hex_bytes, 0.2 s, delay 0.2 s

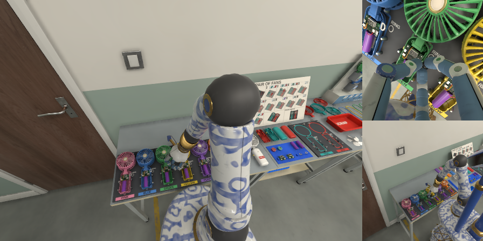R -45 677 329, -38 92 -8, 90 39 18, 7, tips 0 -9 146, 11 6 147, -11 5 146. Base. Camera 731, 0 73 69, 100 0 0

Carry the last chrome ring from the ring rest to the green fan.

80B7F58177FA7F97D5FA1800800800800800800800800800800800800
